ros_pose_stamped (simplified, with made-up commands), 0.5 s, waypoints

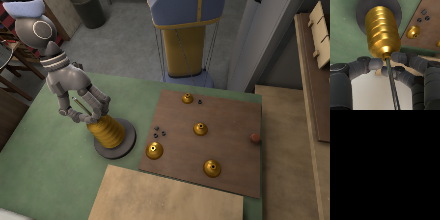R 795 -369 1146, 44 12 -89, 4 99 16, 4, tips 0 -15 159, 15 20 161, -15 3 156. Base. Camera 1039 -103 1624, -47 -7 -88, 5 99 -10
pose: {position: {x: 0.7945, y: -0.3693, z: 1.1461}, orientation: {x: 0.039, y: 0.971, z: 0.072, w: 0.224}}
gripper: {position: 0.0039}
thumb: {thumb_x: 0.0000, thumb_y: -0.0148, thumb_z: 0.1590}
index: {index_x: 0.0152, index_y: 0.0203, index_z: 0.1611}
middle: {middle_x: -0.0152, middle_y: 0.0029, middle_z: 0.1565}
base: {forward: 0.0000, left: 0.0000, turn_left: 0.000}

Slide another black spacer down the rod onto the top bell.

pose: {position: {x: 0.7945, y: -0.3695, z: 1.1460}, orientation: {x: 0.039, y: 0.971, z: 0.072, w: 0.224}}
gripper: {position: 0.0262}
thumb: {thumb_x: 0.0000, thumb_y: -0.0248, thumb_z: 0.1590}
index: {index_x: 0.0152, index_y: 0.0240, index_z: 0.1604}
middle: {middle_x: -0.0152, middle_y: 0.0226, middle_z: 0.1600}
base: {forward: 0.0001, left: 0.0000, turn_left: 0.000}
